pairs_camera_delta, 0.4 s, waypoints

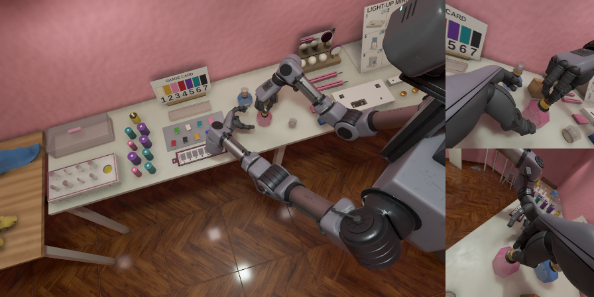R 188 -171 1227, 8 54 84, -93 35 -14, 5, tips 15 36 124, 21 56 126, 5 57 125, -12 43 56, -28 40 51. L 111 -135 1244, 87 -9 48, 33 84 -43, 81, tips 15 1 124, 25 -95 126, 5 -94 125, -11 -40 66, -27 -38 59. Base. Camera 1148, -9 -43 -90

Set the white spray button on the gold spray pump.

R: position x=+0 y=+0 z=+0 rotation rx=+0.1 ry=+0.6 rz=+1.3 grip=+3 thumb thumb_x=+0 thumb_y=-2 thumb_z=+0 index index_x=+0 index_y=+1 index_z=+0 middle middle_x=+0 middle_y=+1 middle_z=+0 ring ring_x=+0 ring_y=-1 ring_z=+1 little little_x=+0 little_y=-1 little_z=+0 | L: position x=+0 y=+0 z=+0 grip=-1 thumb thumb_x=+0 thumb_y=+0 thumb_z=+0 index index_x=+0 index_y=+0 index_z=+0 middle middle_x=+0 middle_y=+0 middle_z=+0 ring ring_x=+0 ring_y=+0 ring_z=+0 little little_x=+0 little_y=+0 little_z=+0 | base forward=+0 left=+0 turn_left=+0.0
